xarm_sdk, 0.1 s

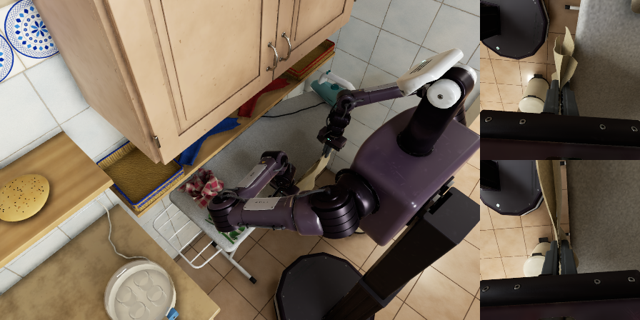R 389 -228 948, -2 14 -99, 99 15 0, 3. L 347 60 947, 2 -13 -99, 99 14 0, 3. Base. Camera -73 606 2140, 46 -36 -81, -63 -78 -2
right.set_servo_cartesian([389.1, -228.4, 947.9, -180.0, -8.2, 98.4])
right.set_gripper_position(22)
left.set_servo_cartesian([347.1, 60.4, 947.1, 179.8, 7.6, 98.3])
left.set_gripper_position(24)
base.move(0.0, 0.0, 0.0)

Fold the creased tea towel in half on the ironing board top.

right.set_servo_cartesian([407.8, -226.8, 938.0, -180.0, -8.2, 98.3])
right.set_gripper_position(9)
left.set_servo_cartesian([364.9, 61.5, 937.4, 179.9, 7.8, 98.3])
left.set_gripper_position(40)
